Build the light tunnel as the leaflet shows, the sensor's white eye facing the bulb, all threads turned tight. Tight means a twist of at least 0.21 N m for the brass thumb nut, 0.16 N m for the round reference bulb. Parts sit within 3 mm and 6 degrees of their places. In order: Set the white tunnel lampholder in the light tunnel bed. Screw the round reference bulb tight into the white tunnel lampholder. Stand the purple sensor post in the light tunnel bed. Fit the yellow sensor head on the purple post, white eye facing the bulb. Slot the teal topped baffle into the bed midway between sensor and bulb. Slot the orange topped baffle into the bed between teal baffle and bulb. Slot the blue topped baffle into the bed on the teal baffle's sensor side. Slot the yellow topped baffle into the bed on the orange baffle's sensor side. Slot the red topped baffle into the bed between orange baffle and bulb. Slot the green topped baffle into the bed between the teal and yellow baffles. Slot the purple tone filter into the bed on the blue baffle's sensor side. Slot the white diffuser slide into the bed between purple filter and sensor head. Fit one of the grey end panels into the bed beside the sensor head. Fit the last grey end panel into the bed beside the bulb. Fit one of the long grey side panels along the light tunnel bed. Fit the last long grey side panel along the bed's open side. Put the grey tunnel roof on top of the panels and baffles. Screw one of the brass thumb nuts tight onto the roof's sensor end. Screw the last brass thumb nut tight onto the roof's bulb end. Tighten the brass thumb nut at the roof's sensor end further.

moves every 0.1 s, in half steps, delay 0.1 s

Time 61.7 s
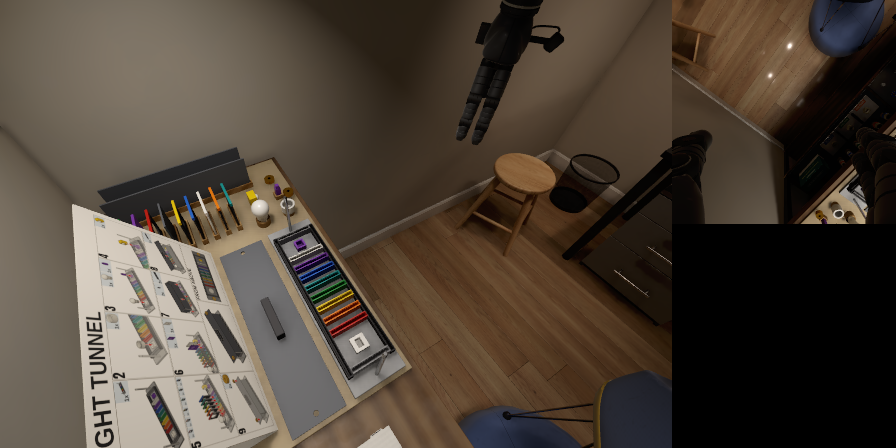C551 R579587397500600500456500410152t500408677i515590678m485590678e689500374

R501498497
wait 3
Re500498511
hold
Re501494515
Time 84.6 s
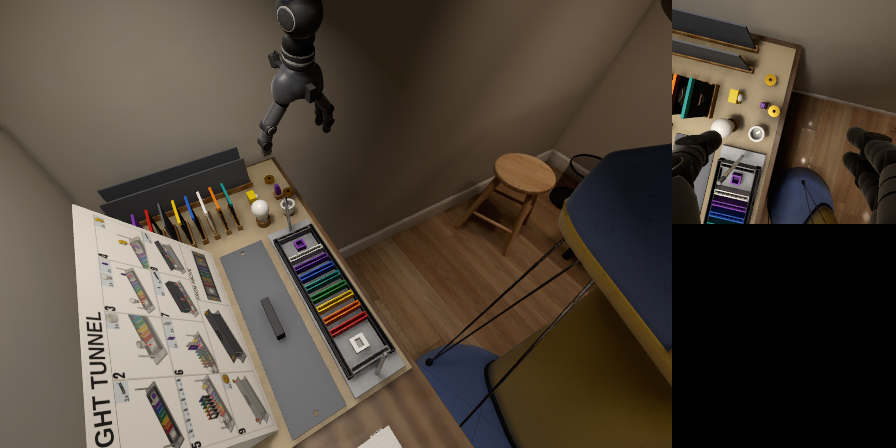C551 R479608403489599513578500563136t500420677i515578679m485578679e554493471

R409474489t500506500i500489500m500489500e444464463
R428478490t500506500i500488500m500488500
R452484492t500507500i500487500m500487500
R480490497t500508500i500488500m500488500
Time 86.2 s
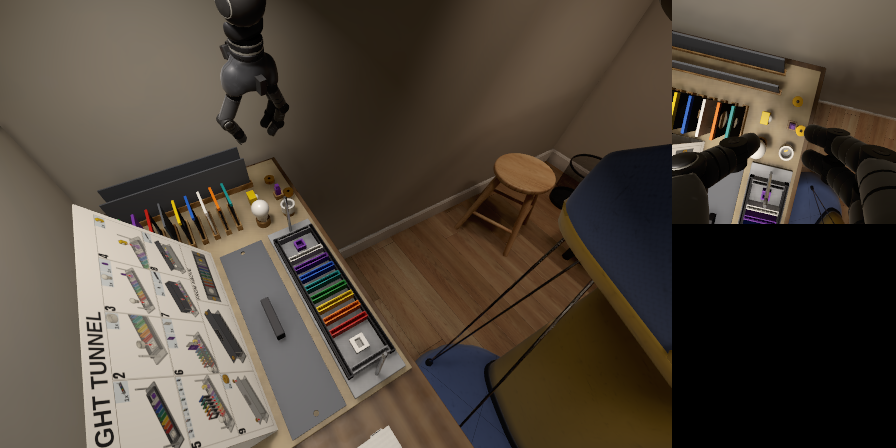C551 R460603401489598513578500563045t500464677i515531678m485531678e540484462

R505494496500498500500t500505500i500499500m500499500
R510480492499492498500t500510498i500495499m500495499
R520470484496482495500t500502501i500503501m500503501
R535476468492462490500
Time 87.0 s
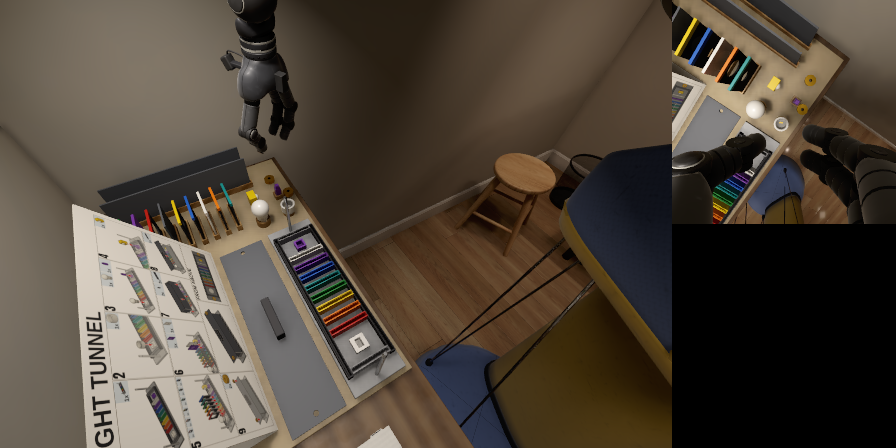C551 R470604392496600503547499588038t500468677i515529678m485529678e543484464

R512590487496486495500
R508590493497492499500
R509592495
R505590496e472536487
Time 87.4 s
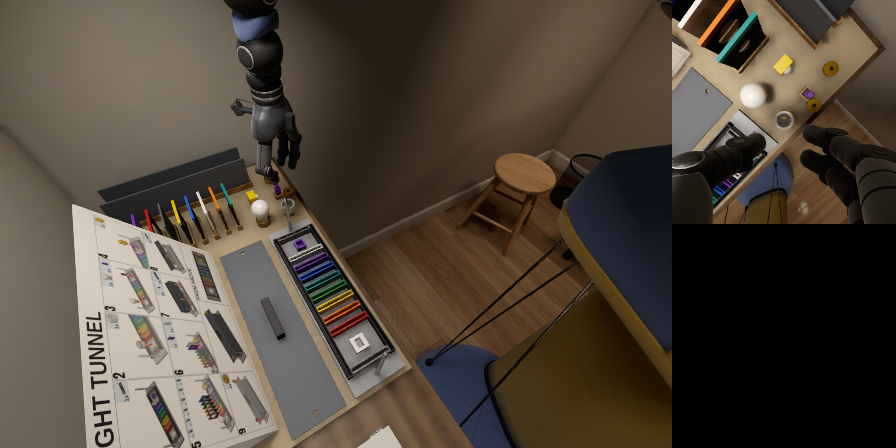C551 R472624389500600501537499593039t500468677i515529678m485529678e537490461

R503586497500500500500
R503572497e483544495
R503556497499500503500e498552505
R504528499
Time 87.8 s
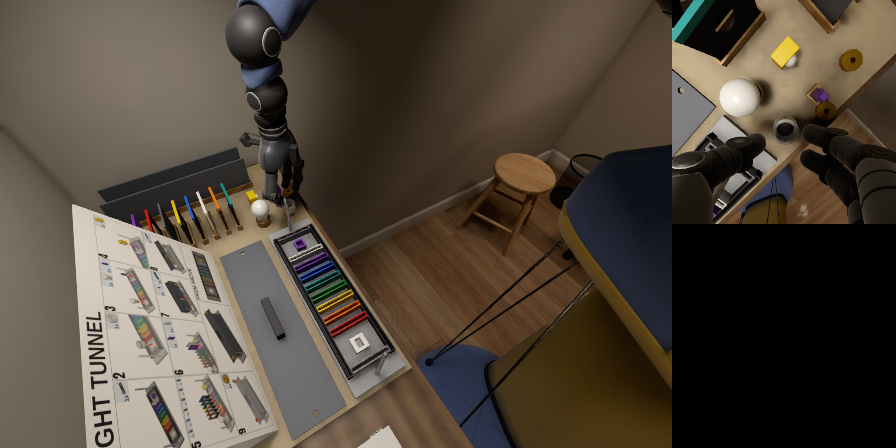C551 R473642389501600501536499593039t500468677i515529678m485529678e531498458

hold
hold
hold
hold
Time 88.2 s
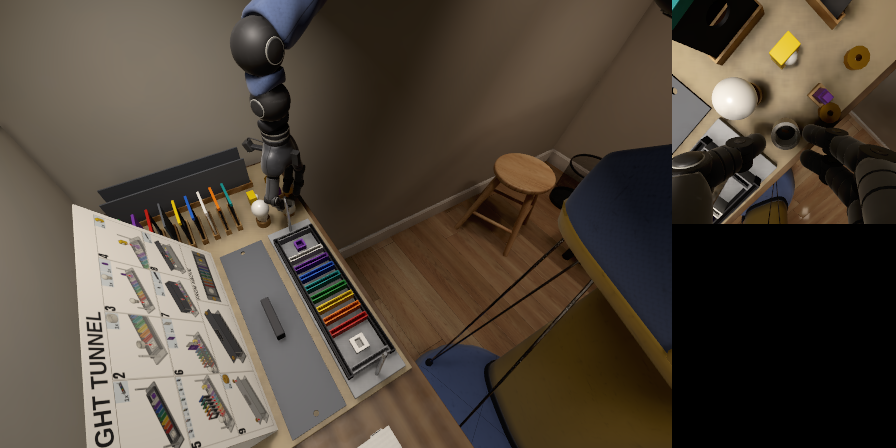C551 R473644389500600500536500593039t500468677i515529678m485529678e531501459

hold
R500498500
hold
R501496497
hold
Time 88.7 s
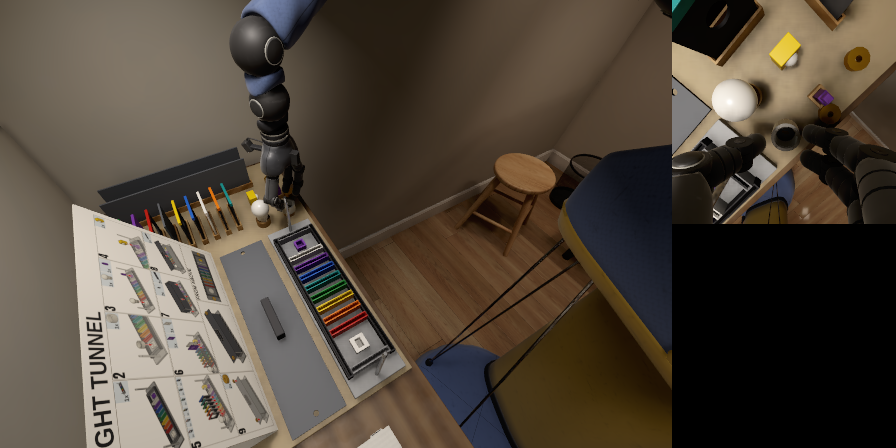C551 R473644389500600500536500593039t500468677i515529678m485529678e531501459

hold
R502500499
R504512499500498500500e501524502
R504524499500496500500e505540507
R504530499e505546507
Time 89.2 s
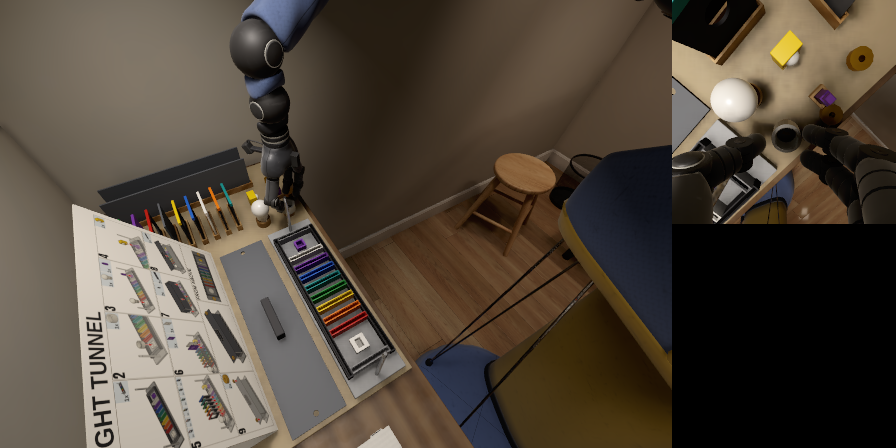C551 R473646389500600500535500594039t500468677i515529678m485529678e531503459

R502528499e504542505
R503516497
R503502497
hold
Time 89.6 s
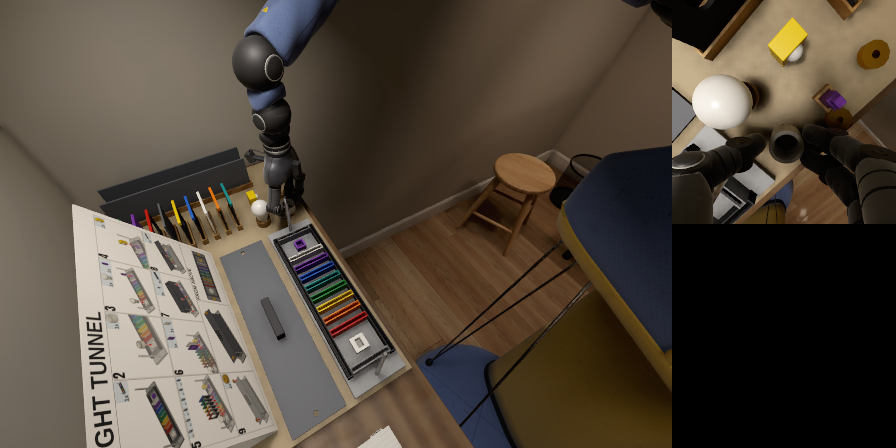C551 R473651389500600500535500594039t500468677i515529678m485529678e531510460

Rt500505500i500496500m500496500
Ri500495500m500495500
R502498499t500505500i500495500m500495500
Rt500505500i500495500m500495500
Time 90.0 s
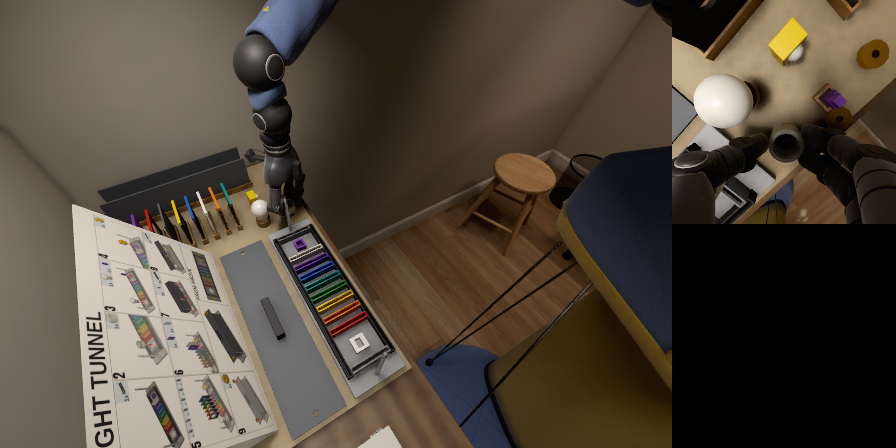C551 R473651389500600500535500594031t500472677i515526678m485526678e531510460

Rt500501500i500499500m500499500
Rt500510497i500494498m500493498
Rt500519492i500487495m500487495
Rt500525489i500482493m500481493
Rt500523490
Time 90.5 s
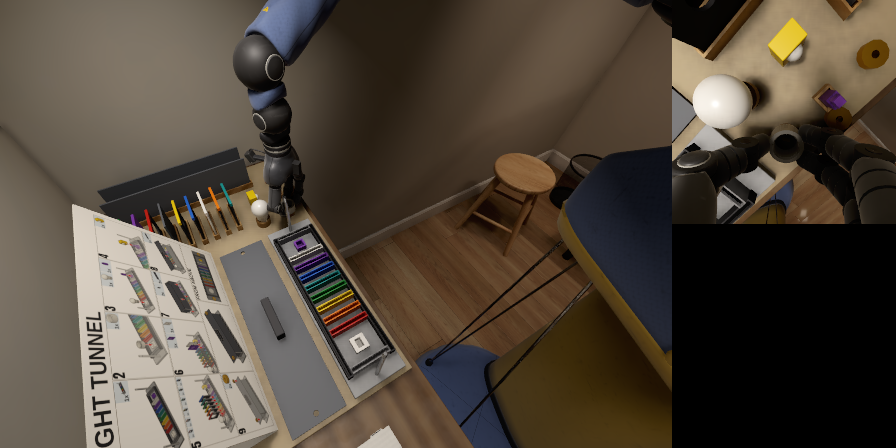C551 R473651389500600500535500594027t500475676i515524678m485524678e531510460

Rt500523491i500481494
Rm500481493
hold
hold
R502474499e515504512
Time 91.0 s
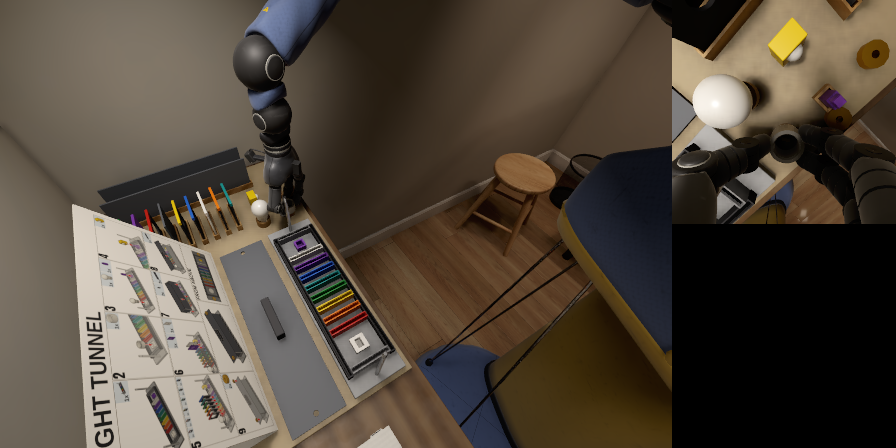C551 R473651389500600500535500594026t500476676i515524678m485524678e531510460

R502446499
R504414494
R509392488
R514380474500504500500
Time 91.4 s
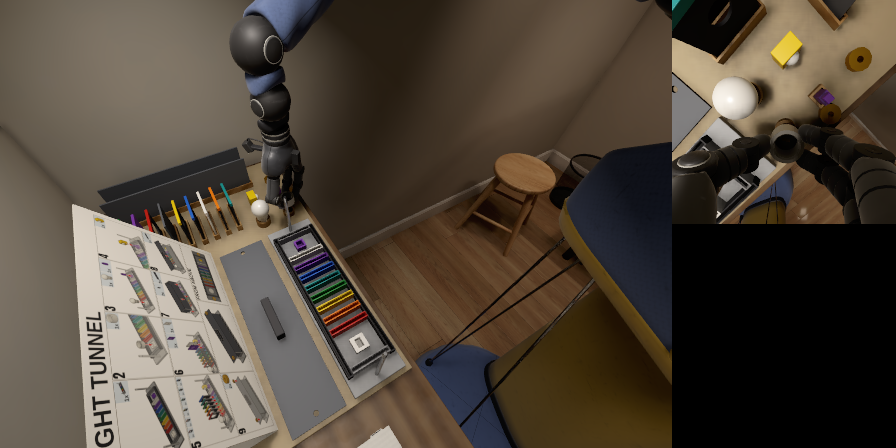C551 R473642389500600500535500594026t500476676i515524678m485524678e535509463

R521386458500508500500e506462500
R531406433501512497500
R543428412501514497500
R551458394501516497500
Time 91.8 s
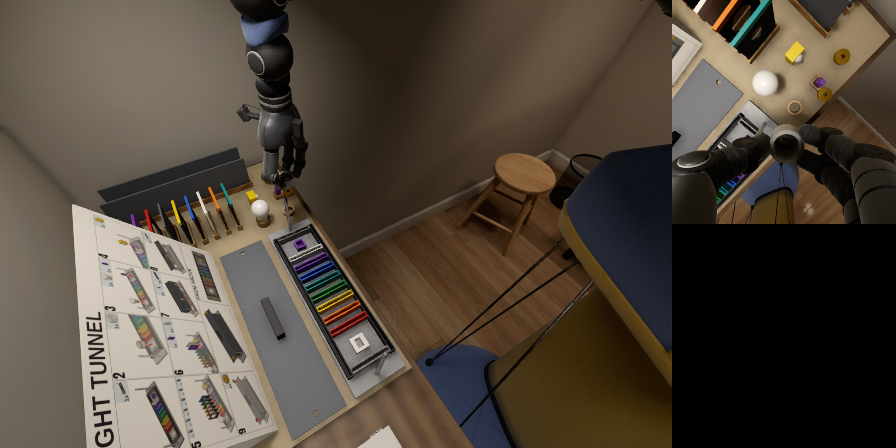C551 R477619381499600500540501592026t500476676i515524678m485524678e537501463

R555482388499518498500e439482454
R556496386499520498500e428484443
R556498386499520498500e423486434
R558498383497518499500e423490428
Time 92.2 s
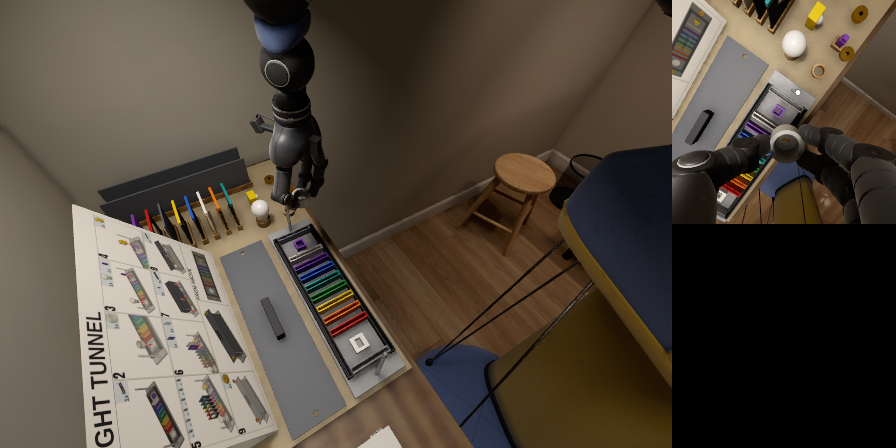C551 R488614358500600501552500586026t500476676i515524678m485524678e523496452

R558498383497518499500e423492422
R558498385497520499500e422494409
R558498385497520499500e423496405
R556500386497518499500e424500396
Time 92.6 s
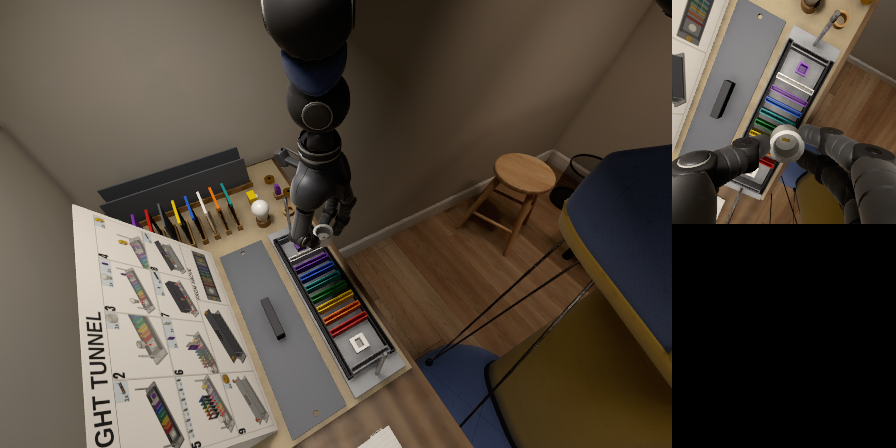C551 R499614334500600500563500577026t500476676i515524678m485524678e504493433

R555508388497518499500e427508386
R552528398500518500500e430526389
R546548411498514501500e442538398
R534566435497510499500e458538415
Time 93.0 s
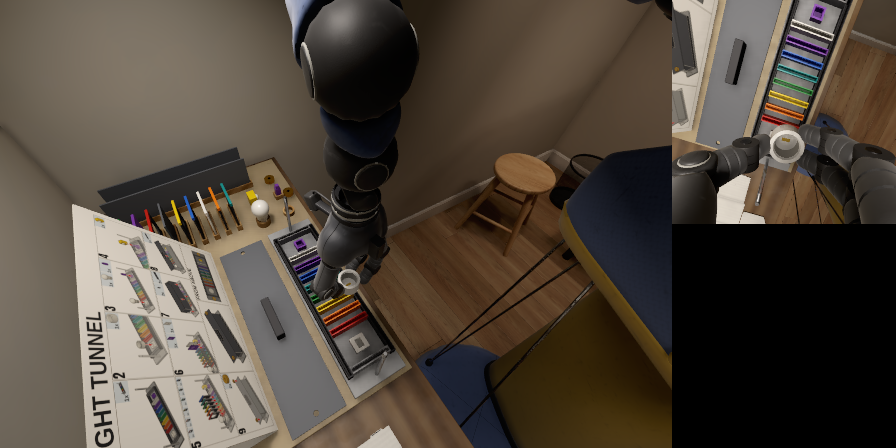C551 R510617311500600501573500568026t500476676i515524678m485524678e487494406

R523574458497508499500e473550444
R515580476e485568469
R508582486e491574488
R505570492
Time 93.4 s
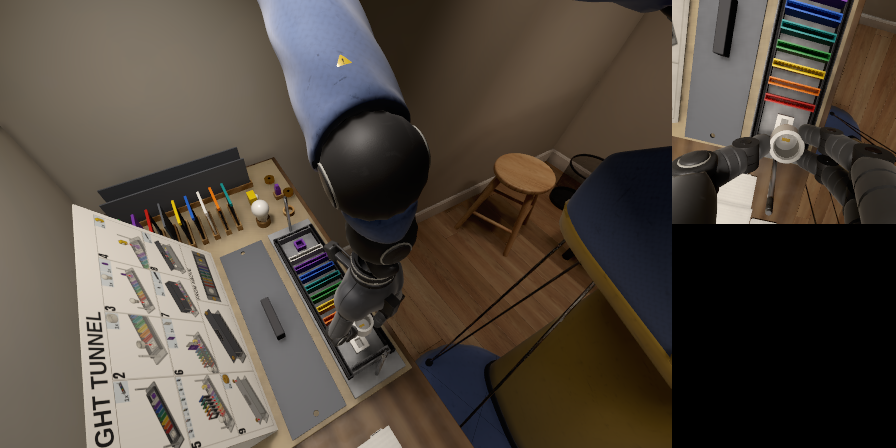C551 R515633300500600500577500563026t500476676i515524678m485524678e479504390

R503550497
R504528499
hold
R503498497500502500500
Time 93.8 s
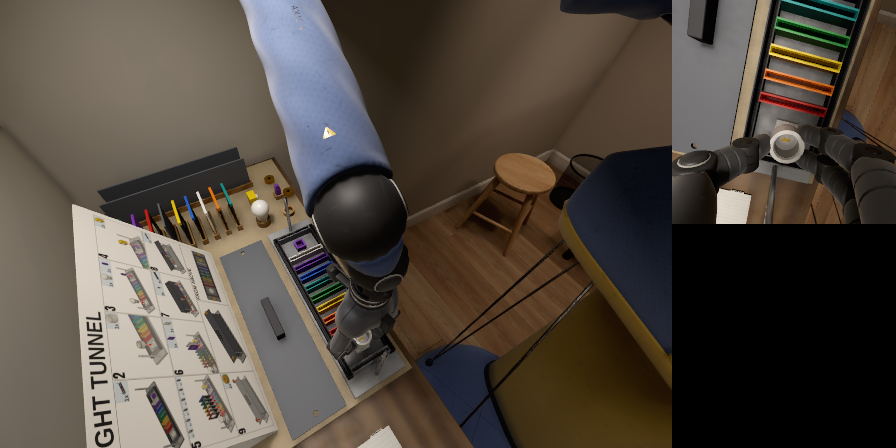C551 R515645300500600500577500563026t500476676i515524678m485524678e478515389

R501496497
hold
hold
R500500500
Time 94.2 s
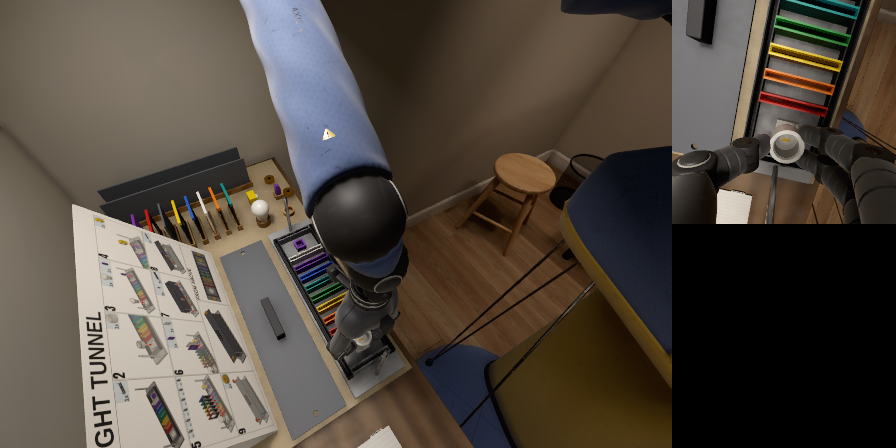C551 R515645300500600500578500563026t500476676i515524678m485524678e478515389

R497504499501498502500
R499506498
R501508497
R502508499
